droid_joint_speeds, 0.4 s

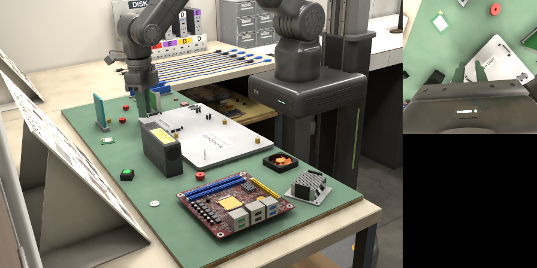R joints -4 48 84 0 48 48, 585 -29 81, 0 0 -100, -70 -71 0, 25. Torso joints 483. Base. Camera 966 997 483, -43 -80 -41, -87 50 -6

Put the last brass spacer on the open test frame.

[0.16, 0.07, -0.13, -0.02, 0.05, 1.20, 0.78, 0.000, 0.000, 0.000, 0.000]
